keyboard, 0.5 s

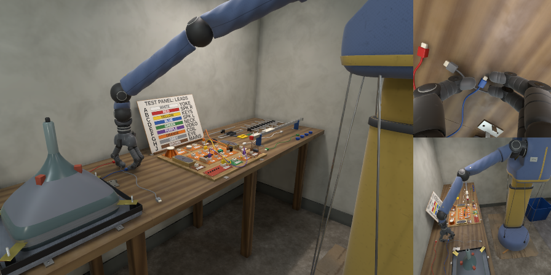R -378 500 1148, 0 100 0, 95 0 -32, 23, tips 0 -23 158, 15 22 160, -15 22 160. Base. Camera 1232, 0 29 96, 100 0 0

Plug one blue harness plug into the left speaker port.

> f10 s1
